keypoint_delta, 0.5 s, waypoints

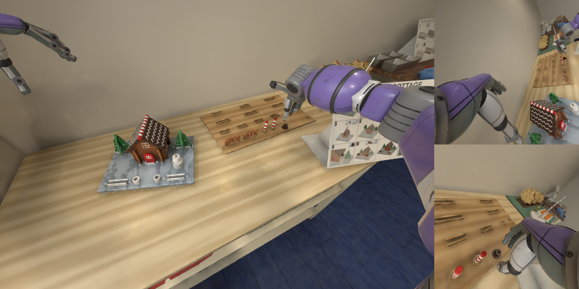R 311 410 590, 0 100 -1, 58 1 81, 39, tips 15 20 124, 24 74 125, 6 73 125, -10 40 66. L -376 136 364, 11 97 24, -40 26 -88, 96, tips 15 12 123, 21 -106 124, 4 -106 125, -13 -107 122. Base. Camera 511, 0 71 70, 100 0 0

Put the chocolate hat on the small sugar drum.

R524520519503501507498500499t500501500i500500500r500500500 L501500500500500500499501501
